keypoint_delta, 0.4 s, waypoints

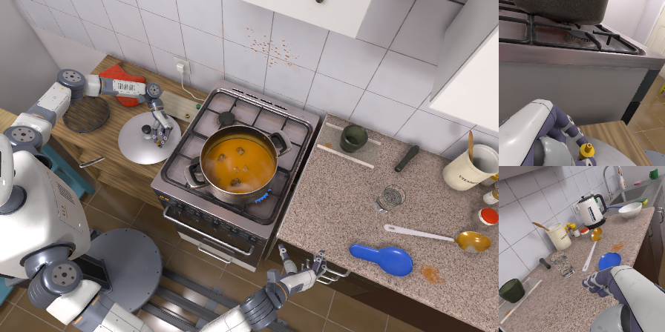R 192 924 190, 14 50 85, 99 0 -17, 96, tips 15 -12 123, 21 106 124, 4 106 125, -13 107 122, -28 104 102. L -354 1263 748, -31 67 -68, -91 -1 41, 4, tips 15 -34 124, 15 -62 125, 7 -45 63, -10 -42 56, -22 -42 51. Base. Camera 1326, 4 89 45, 100 -5 0

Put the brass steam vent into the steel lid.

R500500500t500500500i500500500m500500500r500500500 L501516499503499497495499501t502480492i504519493m500500500r500501500l500500500 B500500500
